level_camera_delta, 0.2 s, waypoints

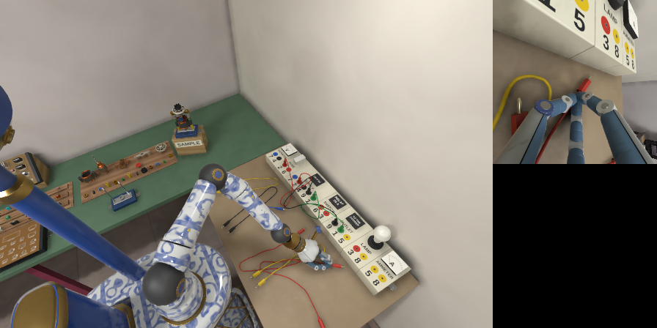R 217 1037 333, 71 67 -23, 5 -37 -93, 0, tips 0 -4 147, 7 5 149, -6 7 148. Base. Camera 1052, -8 76 64, 99 10 0

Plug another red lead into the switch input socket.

R505488498500500500500t500507497i488492493m510491494 B500500500
